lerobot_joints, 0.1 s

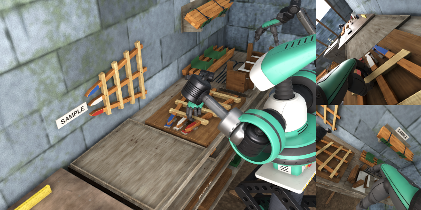R joints 100 88 -32 112 97 -109 24, 356 -399 345, 0 0 -100, 100 0 0, 96, tips 15 -12 123, 21 106 124, 4 106 125, -13 107 122, -28 104 102. L joints 122 0 -119 77 110 -105 162, 489 27 46, -2 0 -100, 12 -99 -1, 16, tips 15 -32 124, 23 -63 125, 6 -63 124, -10 -43 56, -22 -42 51. Torso joints 195. Base. Camera -322 1020 959, 62 -57 -54, -71 -70 -6
{"right_j1.pos": 100.4, "right_j2.pos": 88.5, "right_j3.pos": -32.1, "right_j4.pos": 111.8, "right_j5.pos": 97.1, "right_j6.pos": -109.4, "right_j7.pos": 24.2, "right_grip.pos": 100, "right_thumb_x.pos": 14.9, "right_thumb_y.pos": -12.0, "right_thumb_z.pos": 123.1, "right_index_x.pos": 21.1, "right_index_y.pos": 105.6, "right_index_z.pos": 124.2, "right_middle_x.pos": 3.9, "right_middle_y.pos": 106.3, "right_middle_z.pos": 125.3, "right_ring_x.pos": -12.5, "right_ring_y.pos": 106.7, "right_ring_z.pos": 121.6, "right_little_x.pos": -28.1, "right_little_y.pos": 104.4, "right_little_z.pos": 102.2, "left_j1.pos": 122.3, "left_j2.pos": -0.1, "left_j3.pos": -119.0, "left_j4.pos": 76.7, "left_j5.pos": 109.7, "left_j6.pos": -105.3, "left_j7.pos": 162.3, "left_grip.pos": 17, "left_thumb_x.pos": 15.1, "left_thumb_y.pos": -32.0, "left_thumb_z.pos": 123.9, "left_index_x.pos": 22.9, "left_index_y.pos": -63.0, "left_index_z.pos": 124.9, "left_middle_x.pos": 6.2, "left_middle_y.pos": -62.6, "left_middle_z.pos": 124.5, "left_ring_x.pos": -10.0, "left_ring_y.pos": -43.3, "left_ring_z.pos": 55.6, "left_little_x.pos": -21.9, "left_little_y.pos": -42.0, "left_little_z.pos": 50.5, "t1.pos": 194.7, "forward.pos": 0.0, "left.pos": 0.0, "turn_left.pos": 0.0}

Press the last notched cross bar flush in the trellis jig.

{"right_j1.pos": 100.5, "right_j2.pos": 88.2, "right_j3.pos": -32.0, "right_j4.pos": 111.7, "right_j5.pos": 96.9, "right_j6.pos": -109.6, "right_j7.pos": 24.2, "right_grip.pos": 100, "right_thumb_x.pos": 14.9, "right_thumb_y.pos": -12.0, "right_thumb_z.pos": 123.1, "right_index_x.pos": 21.1, "right_index_y.pos": 105.6, "right_index_z.pos": 124.2, "right_middle_x.pos": 3.9, "right_middle_y.pos": 106.3, "right_middle_z.pos": 125.3, "right_ring_x.pos": -12.6, "right_ring_y.pos": 106.7, "right_ring_z.pos": 121.6, "right_little_x.pos": -28.2, "right_little_y.pos": 104.3, "right_little_z.pos": 102.2, "left_j1.pos": 122.3, "left_j2.pos": 0.0, "left_j3.pos": -118.9, "left_j4.pos": 76.8, "left_j5.pos": 109.7, "left_j6.pos": -105.3, "left_j7.pos": 162.1, "left_grip.pos": 1, "left_thumb_x.pos": 17.5, "left_thumb_y.pos": -60.8, "left_thumb_z.pos": 111.2, "left_index_x.pos": 21.0, "left_index_y.pos": -47.4, "left_index_z.pos": 119.3, "left_middle_x.pos": 5.2, "left_middle_y.pos": -50.7, "left_middle_z.pos": 119.0, "left_ring_x.pos": -10.1, "left_ring_y.pos": -43.6, "left_ring_z.pos": 55.5, "left_little_x.pos": -21.3, "left_little_y.pos": -41.5, "left_little_z.pos": 50.8, "t1.pos": 194.2, "forward.pos": 0.0, "left.pos": -0.1, "turn_left.pos": 0.0}
